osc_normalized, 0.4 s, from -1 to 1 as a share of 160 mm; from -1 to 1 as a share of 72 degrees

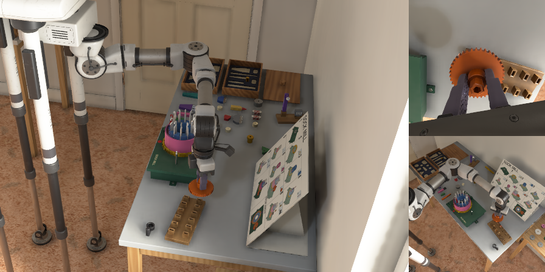R 683 -262 117, 1 -1 -100, 42 -91 1, 25. Base. Camera 841 -1561 1272, -10 80 -59, 99 16 5

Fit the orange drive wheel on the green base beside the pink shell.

[-0.385, 0.526, 0.165, -0.004, 0.004, 0.042, 0.99, 0.000, 0.000, 0.000]
